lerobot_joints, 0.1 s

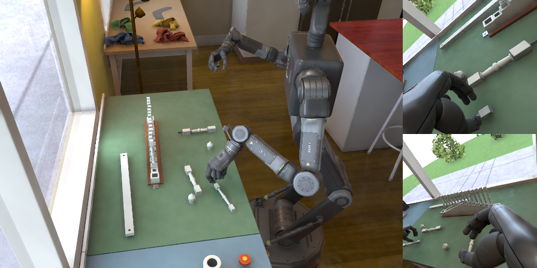R joints 1 52 16 105 111 -76 13, 372 -294 1077, -22 84 -50, 97 25 0, 24, tips 15 27 124, 24 66 125, 6 66 125, -10 40 66, -22 39 59. L joints -5 29 -18 128 -7 -94 56, 339 277 860, -3 6 -100, -85 -52 0, 27, tips 15 -25 124, 24 -68 125, 6 -68 125, -10 -40 66, -22 -39 60. Torso joints 376. Base. Camera 287 1373 1893, 9 -80 -59, -99 -10 0
{"right_j1.pos": 0.5, "right_j2.pos": 51.6, "right_j3.pos": 16.4, "right_j4.pos": 104.8, "right_j5.pos": 110.7, "right_j6.pos": -75.6, "right_j7.pos": 13.5, "right_grip.pos": 25, "right_thumb_x.pos": 14.8, "right_thumb_y.pos": 27.1, "right_thumb_z.pos": 124.2, "right_index_x.pos": 23.7, "right_index_y.pos": 66.4, "right_index_z.pos": 125.2, "right_middle_x.pos": 6.3, "right_middle_y.pos": 66.3, "right_middle_z.pos": 125.1, "right_ring_x.pos": -9.7, "right_ring_y.pos": 40.0, "right_ring_z.pos": 66.0, "right_little_x.pos": -21.6, "right_little_y.pos": 39.1, "right_little_z.pos": 59.2, "left_j1.pos": -5.4, "left_j2.pos": 29.4, "left_j3.pos": -18.5, "left_j4.pos": 128.1, "left_j5.pos": -7.4, "left_j6.pos": -94.5, "left_j7.pos": 55.9, "left_grip.pos": 28, "left_thumb_x.pos": 14.9, "left_thumb_y.pos": -25.5, "left_thumb_z.pos": 124.1, "left_index_x.pos": 23.5, "left_index_y.pos": -67.7, "left_index_z.pos": 125.4, "left_middle_x.pos": 6.3, "left_middle_y.pos": -67.7, "left_middle_z.pos": 125.2, "left_ring_x.pos": -9.8, "left_ring_y.pos": -40.1, "left_ring_z.pos": 65.8, "left_little_x.pos": -21.6, "left_little_y.pos": -39.4, "left_little_z.pos": 59.7, "t1.pos": 375.8, "forward.pos": 0.0, "left.pos": 0.0, "turn_left.pos": 0.0}

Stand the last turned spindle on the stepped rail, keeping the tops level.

{"right_j1.pos": 0.5, "right_j2.pos": 51.6, "right_j3.pos": 16.4, "right_j4.pos": 104.7, "right_j5.pos": 110.7, "right_j6.pos": -75.6, "right_j7.pos": 13.5, "right_grip.pos": 25, "right_thumb_x.pos": 15.5, "right_thumb_y.pos": 26.5, "right_thumb_z.pos": 124.3, "right_index_x.pos": 23.7, "right_index_y.pos": 66.5, "right_index_z.pos": 125.2, "right_middle_x.pos": 6.3, "right_middle_y.pos": 66.6, "right_middle_z.pos": 125.2, "right_ring_x.pos": -9.8, "right_ring_y.pos": 40.0, "right_ring_z.pos": 66.2, "right_little_x.pos": -21.3, "right_little_y.pos": 39.1, "right_little_z.pos": 58.5, "left_j1.pos": -6.3, "left_j2.pos": 29.1, "left_j3.pos": -18.9, "left_j4.pos": 126.7, "left_j5.pos": -8.0, "left_j6.pos": -92.3, "left_j7.pos": 56.5, "left_grip.pos": 28, "left_thumb_x.pos": 15.2, "left_thumb_y.pos": -25.7, "left_thumb_z.pos": 124.5, "left_index_x.pos": 23.5, "left_index_y.pos": -67.6, "left_index_z.pos": 125.5, "left_middle_x.pos": 6.3, "left_middle_y.pos": -67.2, "left_middle_z.pos": 124.7, "left_ring_x.pos": -10.5, "left_ring_y.pos": -40.1, "left_ring_z.pos": 65.9, "left_little_x.pos": -21.2, "left_little_y.pos": -39.4, "left_little_z.pos": 59.0, "t1.pos": 375.8, "forward.pos": 0.2, "left.pos": -0.1, "turn_left.pos": 0.0}
